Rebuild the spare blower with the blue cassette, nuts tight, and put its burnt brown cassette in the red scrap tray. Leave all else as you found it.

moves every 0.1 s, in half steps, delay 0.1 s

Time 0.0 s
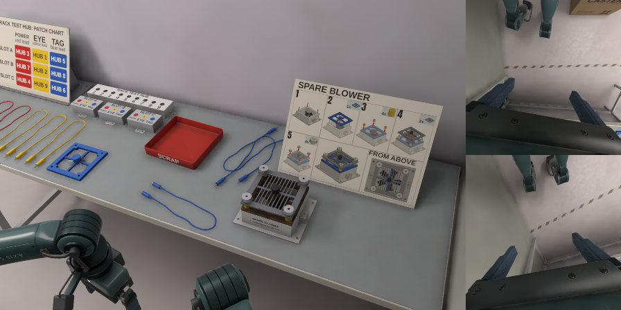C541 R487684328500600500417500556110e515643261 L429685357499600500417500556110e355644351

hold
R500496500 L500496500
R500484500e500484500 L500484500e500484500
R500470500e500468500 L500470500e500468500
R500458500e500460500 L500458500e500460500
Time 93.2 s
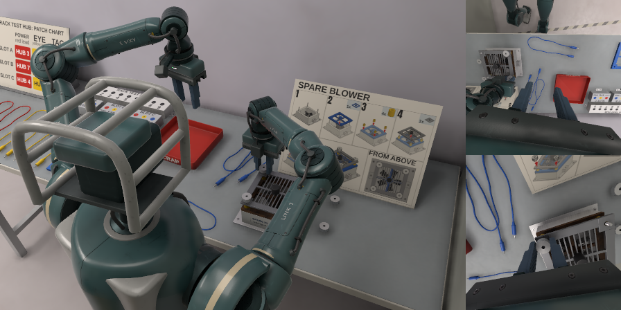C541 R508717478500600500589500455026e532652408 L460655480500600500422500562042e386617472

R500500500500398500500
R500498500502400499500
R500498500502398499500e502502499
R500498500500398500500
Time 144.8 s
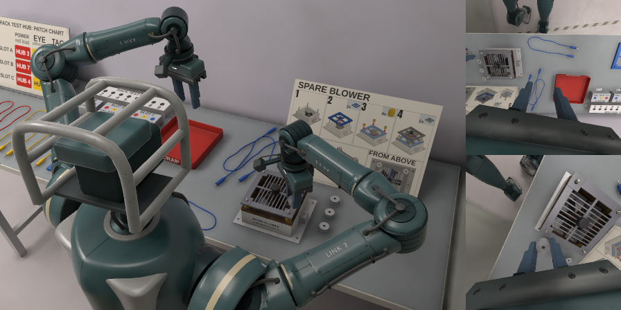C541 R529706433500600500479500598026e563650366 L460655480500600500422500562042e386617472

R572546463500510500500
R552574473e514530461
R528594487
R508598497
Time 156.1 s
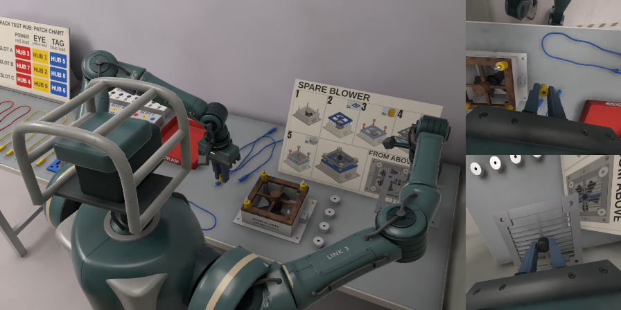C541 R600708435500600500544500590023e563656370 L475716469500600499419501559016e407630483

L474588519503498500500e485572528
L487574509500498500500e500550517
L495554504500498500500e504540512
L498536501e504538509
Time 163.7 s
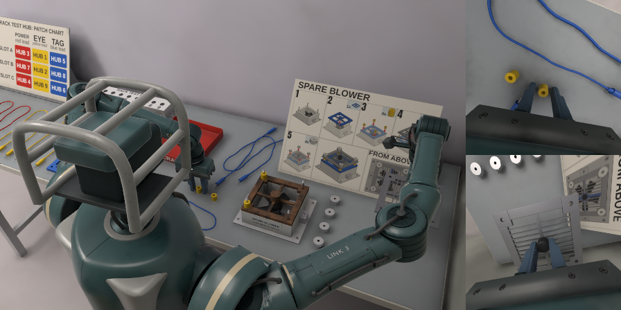C541 R600708435500600500544500590023e563656370 L456740483500600499407500538034e387655491

hold
hold
L502474499
L502444499
L503420498
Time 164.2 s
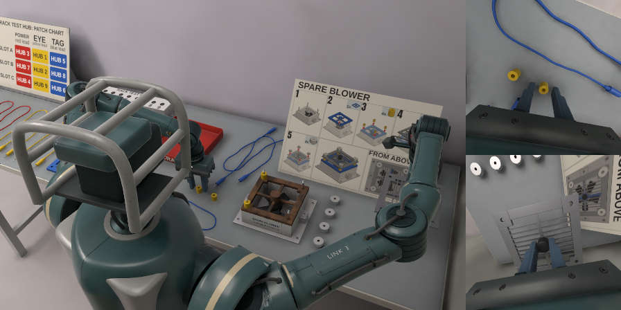C541 R600708435500600500544500590023e563656370 L456734483500600500407500538034e385653490

L510406497e495460489
L529402496e516454491
L548408495e538456495
L570426491
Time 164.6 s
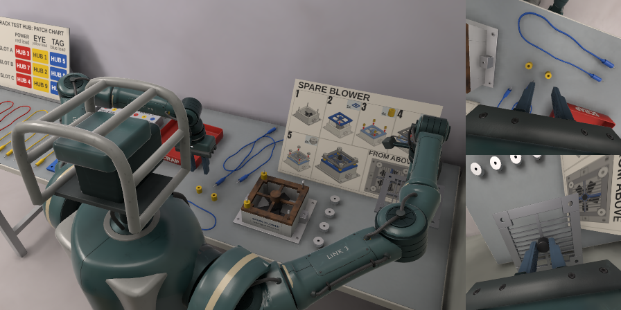C541 R600708435500600500544500590023e563656370 L462713482500600500407500538034e388644488

L587446491
L601468489
L605486489
L608494489e607492485
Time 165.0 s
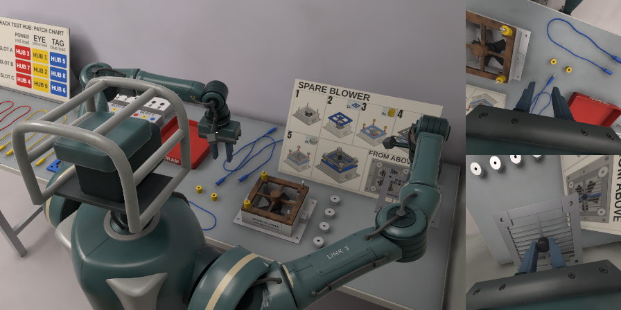C541 R600708435500600500544500590023e563655370 L484705480500600499407500538034e409639487

L606502490
L596526490
L581550493
L548560498
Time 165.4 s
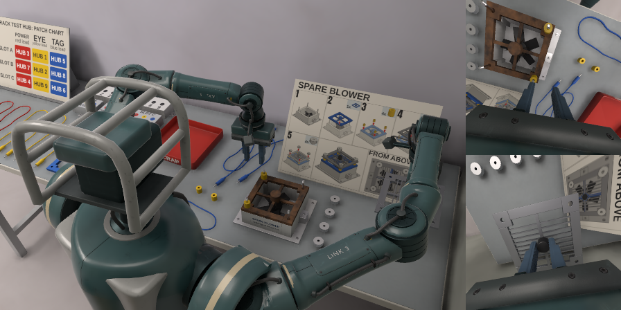C541 R600708435500600500544500590023e563655370 L505710477500600499407500538034e430642483

L517562500
L502558503
L500546503
L500526500
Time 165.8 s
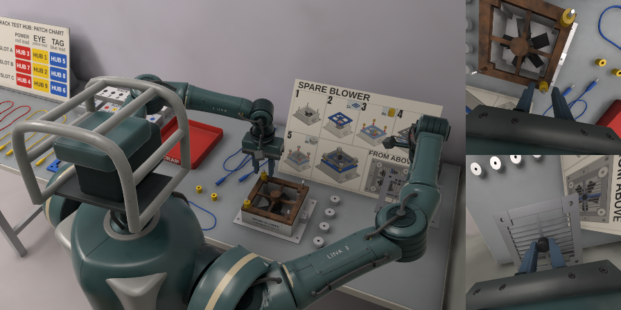C541 R600708435500600500544500590023e563655370 L507722477500600499407500538034e434649484

hold
hold
hold
hold
L500500500500500500478
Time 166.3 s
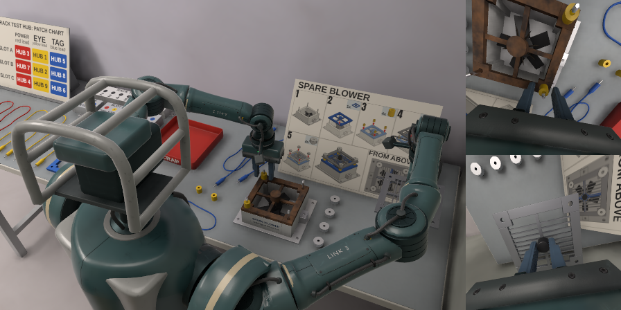C541 R600708435500600500544500590023e563655370 L507723477500600500407500538034e434649484

hold
hold
hold
hold
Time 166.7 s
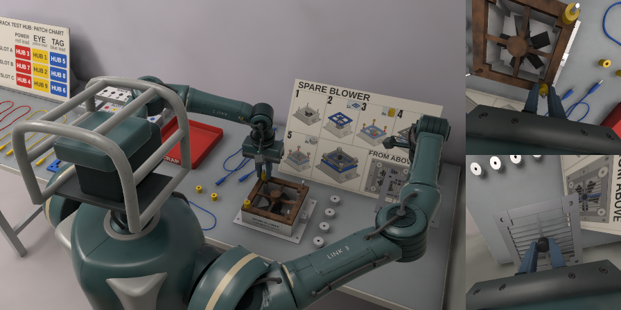C541 R600708435500600500544500590023e563655370 L507723477500600500407500538017e434649484

hold
L500500500500500500493
L500500500500500500504
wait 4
L500478500
L500454500500498500500e495472494
L500442500500496500500
L494440499500492500500
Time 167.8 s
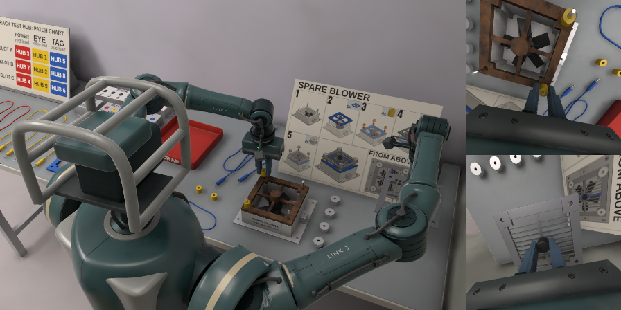C541 R600708435500600500544500590023e563656370 L507717477500600500407500537017e433645483

L471442501500474500500
L444450501500458500500
L423482499500452500500
L414520497498448501500
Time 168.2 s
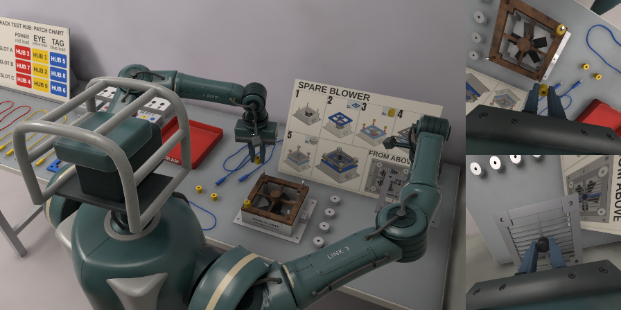C541 R600708435500600500544500590023e563656370 L499706477501600500401501515017e422638484

L428558500498446501500e446502514
L454582501498448501500
L477594499500450500500
L493598500500456500500
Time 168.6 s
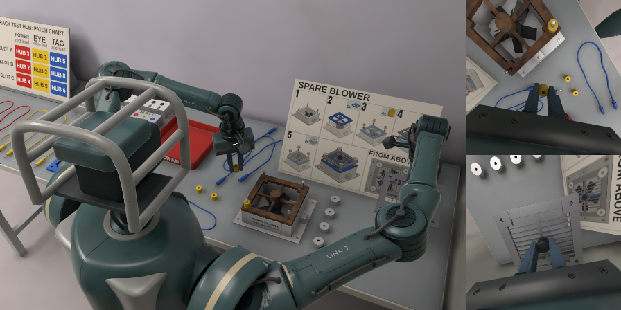C541 R600708435500600500544500590023e563655370 L486719477500600500403500475017e414641487

L498586501500464500500
L500568500500474500500e520524503
L500548500500486500500
L500532500502496499517
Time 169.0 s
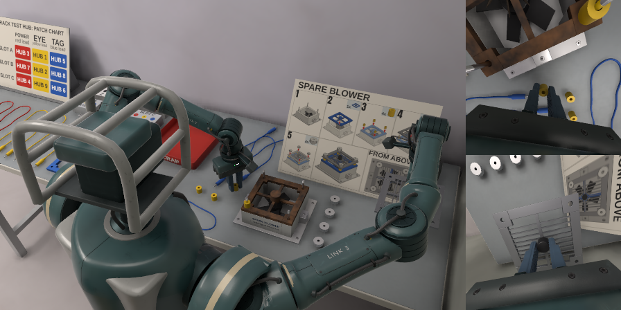C541 R600708435500600500544500590023e563655370 L485737477500600500412499452017e419648489

L500516500
L500504500500500500500
hold
hold
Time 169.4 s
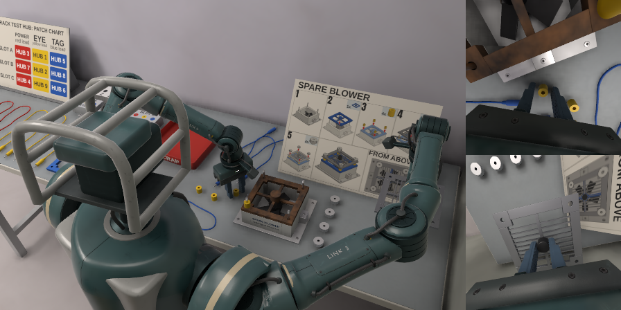C541 R600708435500600500544500590023e563655370 L485740477500600500413500451034e419649489

L500500500
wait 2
L499474498
L499446498
L500420500
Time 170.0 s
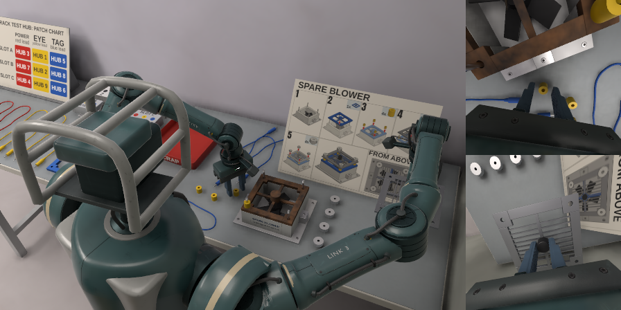C541 R600708435500600500544500590023e563655370 L485734477500600500413500451034e418646488

L499404498
L501396492e479450485
L506398481e489450481
L514412458e504454478
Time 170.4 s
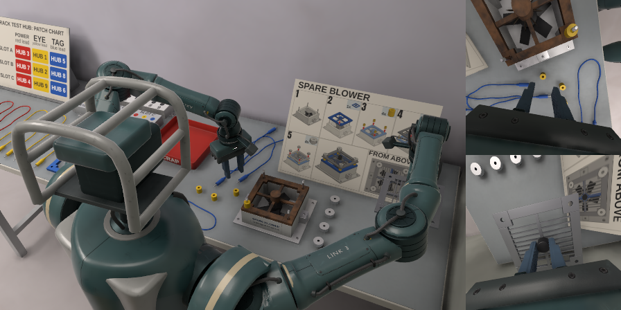C541 R600708435500600500544500590023e563655370 L485715476500600500413501451034e414638486

L521430433
L529460413
L529490407
L524532421
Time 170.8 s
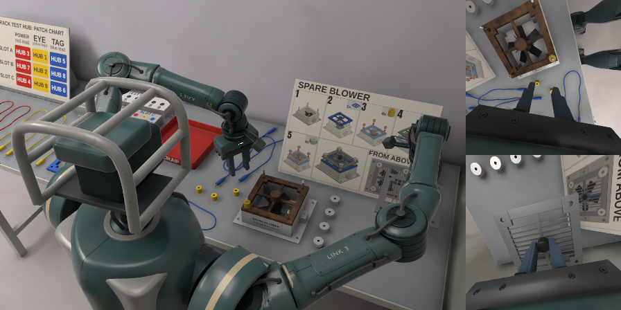C541 R600708435500600500544500590023e563656370 L491703458500600500413500451034e421629480

L519566444e551512488
L509576471e538522498
L503570490e523526505
L500556500e516526508
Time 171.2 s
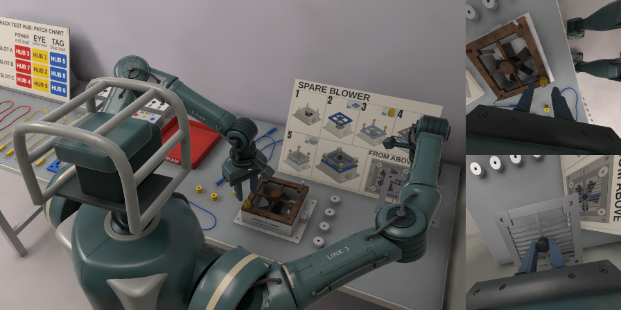C541 R600708435500600500544500590023e563656370 L494717450500600500413500451034e430633479

L500544500e512520506
L500524500e507510503
Le500502500
hold
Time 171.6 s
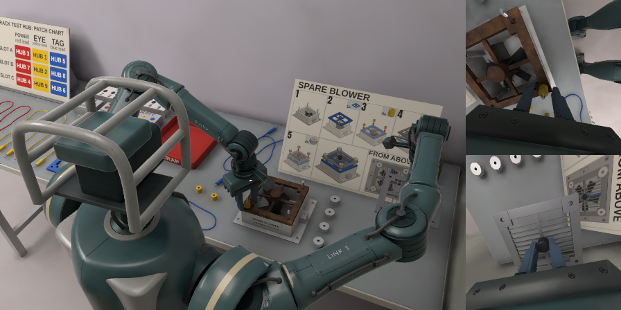C541 R600708435500600500544500590023e563656370 L494723450500600500413500451034e432636479

hold
hold
L501500502500500500478
hold
hold
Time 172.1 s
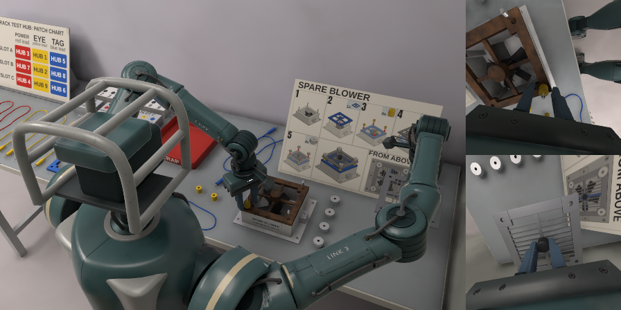C541 R600708435500600500544500590023e563656370 L494723450500600500413500451025e432636479

hold
hold
hold
L500500500500500500494
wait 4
L500476500
L500450500
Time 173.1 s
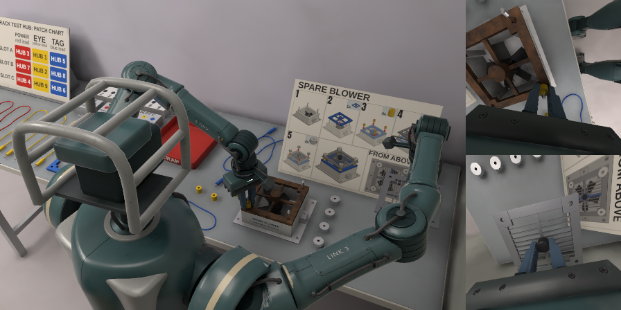C541 R600708435500600500544500590023e563656370 L494723450500600500413500451016e431635479

L500438500
L497434502
L481430518
L464436536e439474507
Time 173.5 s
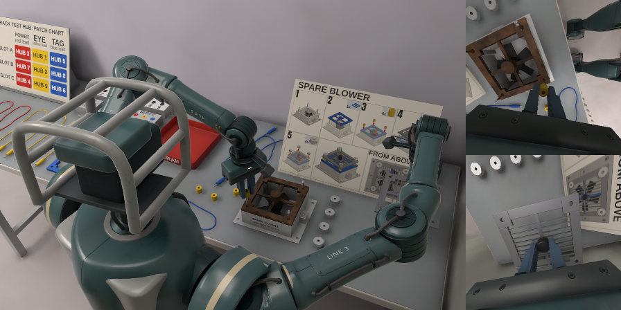C541 R600708435500600500544500590023e563656370 L493709451500600500413500451016e425629479

L447474553e428492517
L440518563e430516526
L455562550e455532527
L474592529e489538523
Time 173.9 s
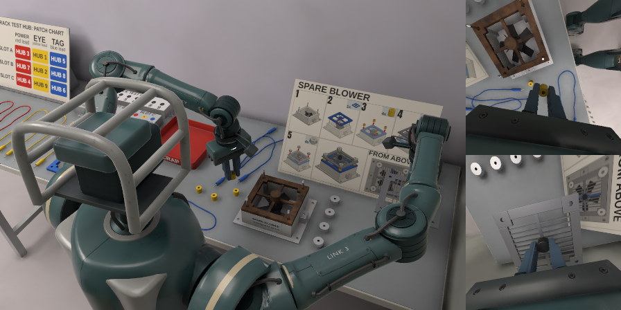C541 R600708435500600500544500590023e563656370 L482706463501600500413500451016e411632484

L489604513e514542519
L498602504e528544515
L500594500e528540512
L500578500e523536508
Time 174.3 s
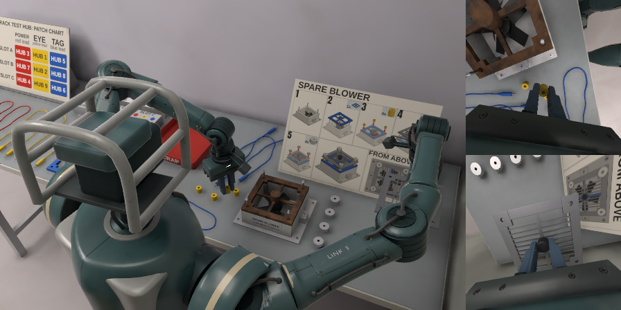C541 R600708435500600500544500590023e563655370 L480726465500600500413500451016e415639486

L500556500e516526506
L500534500499500498517
L500516500
hold
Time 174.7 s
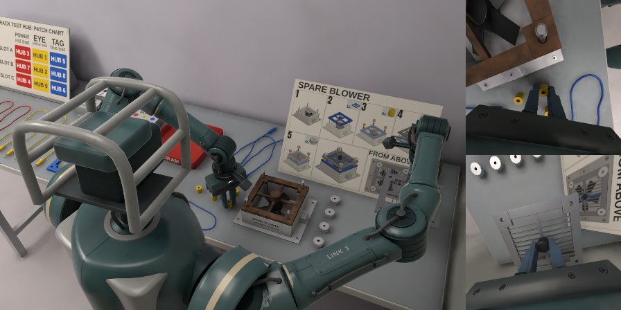C541 R600708435500600500544500590023e563656370 L480739465500600500413500451019e418645488

hold
hold
hold
L500474500500500500514
L500446500500496500500
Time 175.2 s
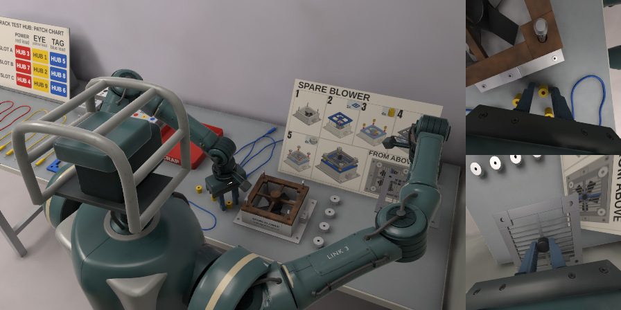C541 R600708435500600500544500590023e563656370 L479740465500600500413500451033e418645488

L500422497500488500500
L502408499500482500500
L510400497500478500500e486448481
L523400494500474500500
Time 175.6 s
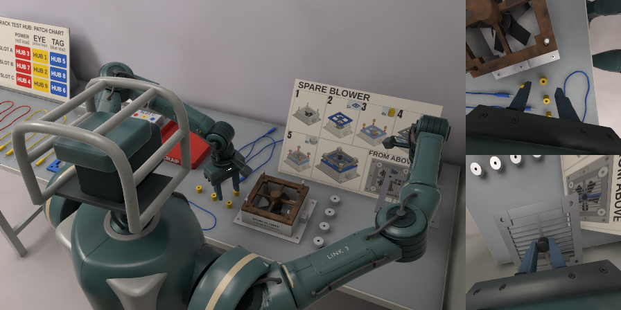C541 R600708435500600500544500590023e563655370 L480721465501600500418501443047e413635485

L546412489500472500500
L567430484500470503500
L585454481500470503500
L594476477500472500500
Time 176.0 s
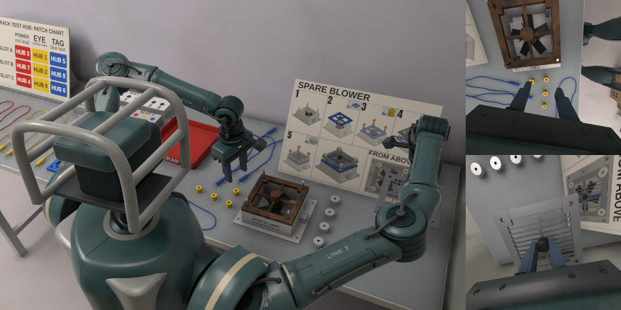C541 R600708435500600500544500590023e563655370 L492704462500600500433500426047e423629479

L596504476500474500500e591506462
L589528480500474500500e586518463
L561556488500476497500
L531574495500480497500
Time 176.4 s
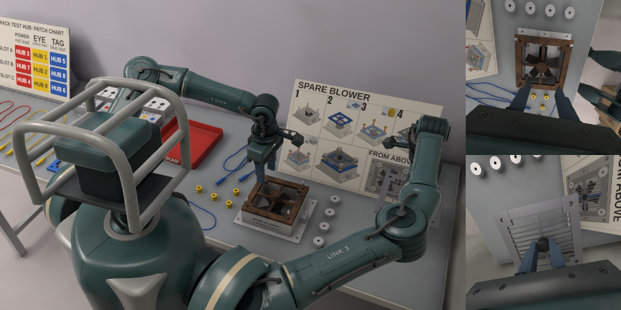C541 R600708435500600500544500590023e563656370 L512706457499600500449499414047e441632472

L512570499500488497500
L503556500
L500544500500498500500
L498536501
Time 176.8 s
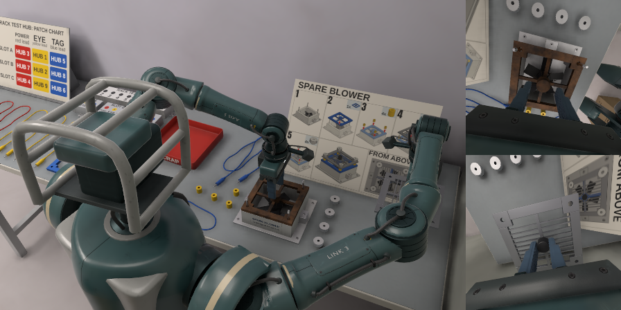C541 R600708435500600500544500590023e563656370 L514720457500600500456500410047e445639473

L500522500
hold
hold
hold
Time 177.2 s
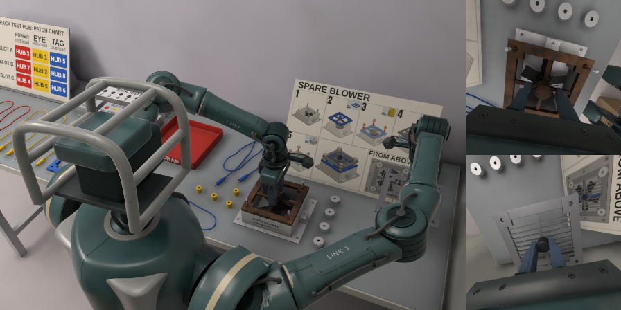C541 R600708435500600500544500590023e563656370 L514724457500600500456500410047e446640473

L498498501
L498498501502500499473
hold
hold
hold
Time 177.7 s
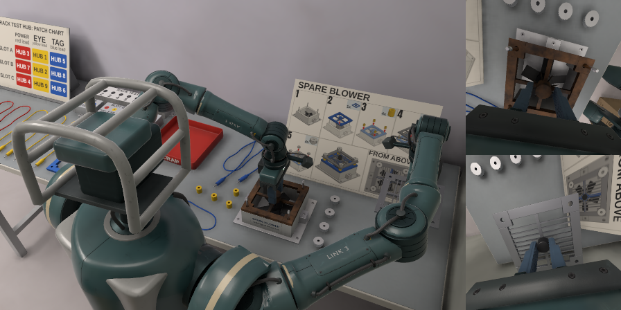C541 R600708435500600500544500590023e563656370 L514724457500600501456501410031e446639473

hold
hold
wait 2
L500480500
L500460500
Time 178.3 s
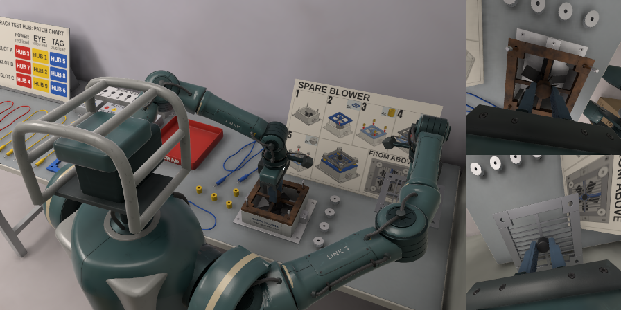C541 R600708435500600500544500590023e563656370 L514723457500600501456501410029e445639473

L500450500
L500446500
L498444501e490472493
L495444506e484472494
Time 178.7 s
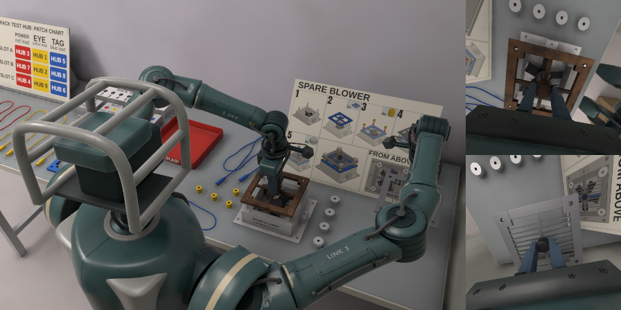C541 R600708435500600500544500590023e563655370 L514712457500600501456501410029e443633472

L474452529e465478510
L453462554e444482525
L439480569e432490532
L432496573e430500533
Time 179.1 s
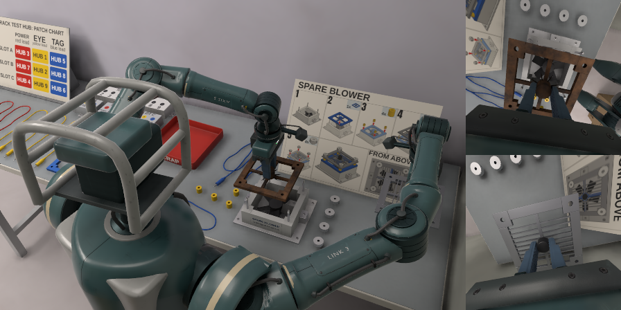C541 R600708435500600500544500590023e563656370 L507703466501600501456501410029e431629476

L432502576e429506531
L433502578e431506527
L432504576e431510525
L433504575500502500500e434512521
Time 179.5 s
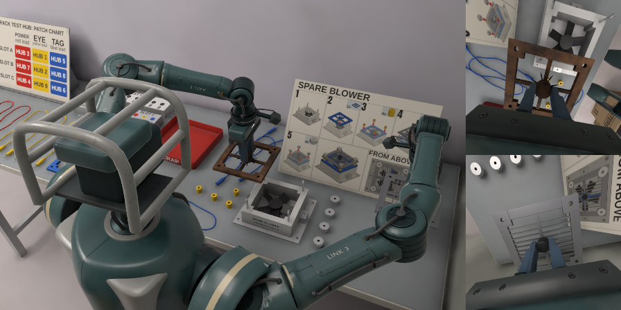C541 R600708435500600500544500590023e563656370 L494703481501600500456501410029e419631481

L433504575e436514517
L432502576e441516513
L432502576e444516511
L433502575e448520510
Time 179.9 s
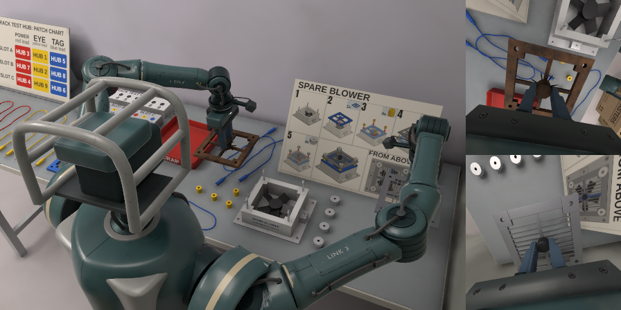C541 R600708435500600500544500590023e563656370 L477704500501600500455500410029e401635486

L434502577e448534513
L432502576
L430504577
L432502576
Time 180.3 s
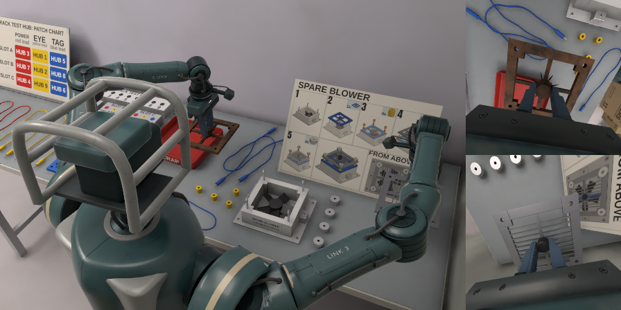C541 R600708435500600500544500590023e563656370 L464705515501600500456500410029e393640488

L433502575
L434502577
L435504574
L442508566
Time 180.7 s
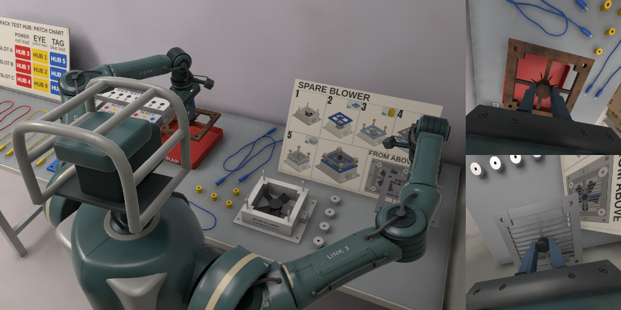C541 R600708435500600500544500590023e563656370 L447705534501600500456500410029e386646488

L463518541
L486526515
L498518504
hold
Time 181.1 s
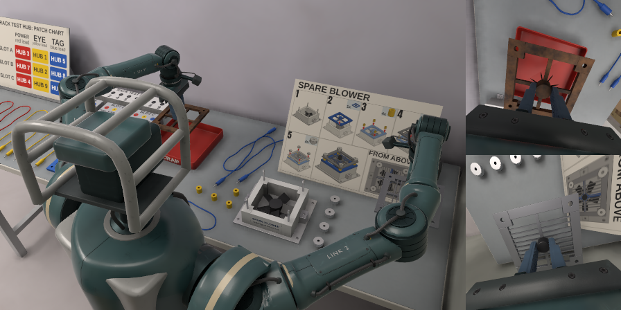C541 R600708435500600500544500590023e563656370 L440710541501600500455500410029e385648489

hold
hold
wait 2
L500498497
hold
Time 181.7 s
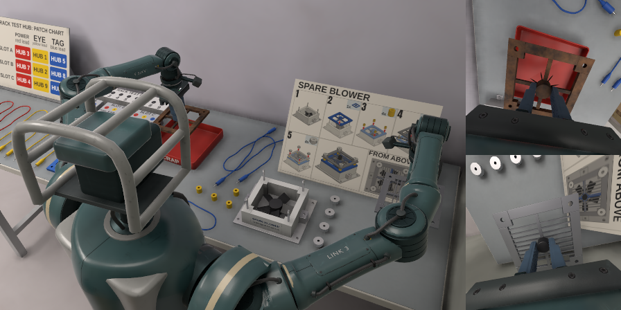C541 R600708435500600500544500590023e563656370 L440710541501600500456501410029e385648489

hold
hold
L500522503498500501500
L500548503
L501562504
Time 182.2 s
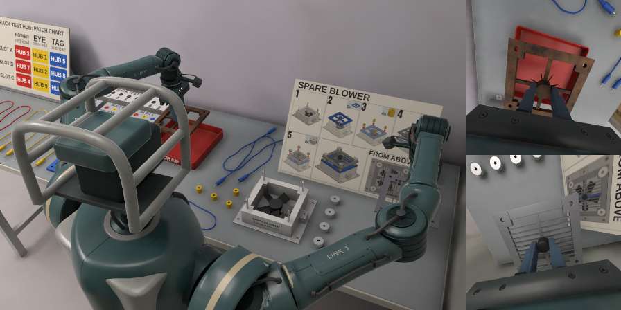C541 R600708435500600500544500590023e563656370 L440713542500600500456500410029e386650490

L498564504
L498562501
L500556500
L500548500
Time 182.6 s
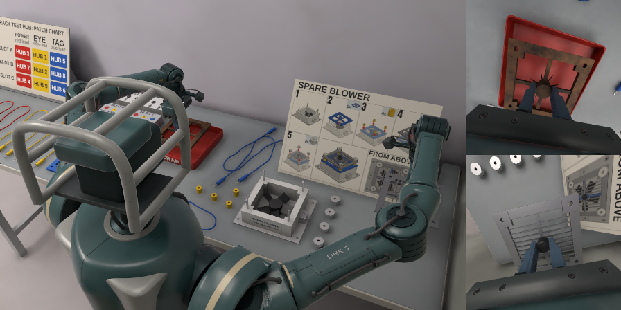C541 R600708435500600500544500590023e563656370 L440728542500600500456500410029e387656491

L500542500
L500530500
L500520500501500502519
L500510500
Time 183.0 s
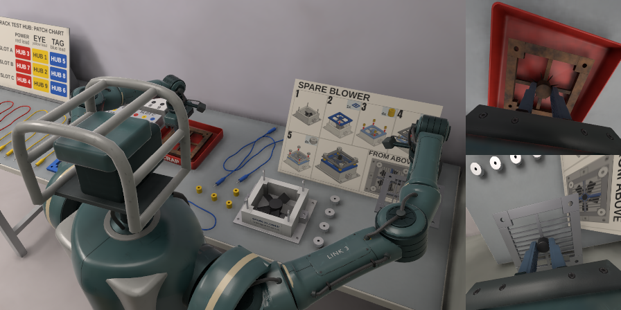C541 R600708435500600500544500590023e563656370 L440736542500600500456500410029e388659492

hold
hold
hold
hold
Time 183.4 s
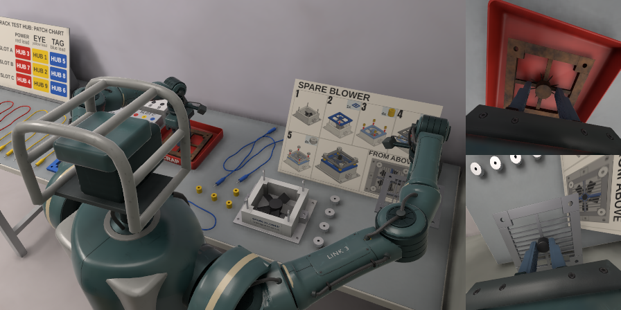C541 R600708435500600500544500590023e563656370 L440737542499600500456500410048e388659492

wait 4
L498502501
hold
hold
hold
L497474500
L492448499e489472495
